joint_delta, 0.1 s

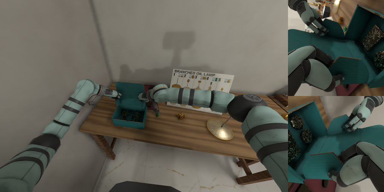R joints 85 33 -81 86 64 -42 15, 572 54 169, 49 -4 -87, 22 97 9, 0, tips 13 35 101, 17 45 103, 4 48 103. L joints 40 40 -10 87 99 -85 -49, 584 240 168, 49 -3 -87, -10 99 -9, 0, tips 12 -33 102, 17 -44 102, 4 -46 102. Torso joints 277. Base. Head 5 37. Camera 126 9 612, 74 7 -67, 9 -100 -1

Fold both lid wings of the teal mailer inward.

R490493504503457492521500t500512496i500491497m500497499 L488491505511486517479500t501488496i500508497m500502500 B500500500 E500500
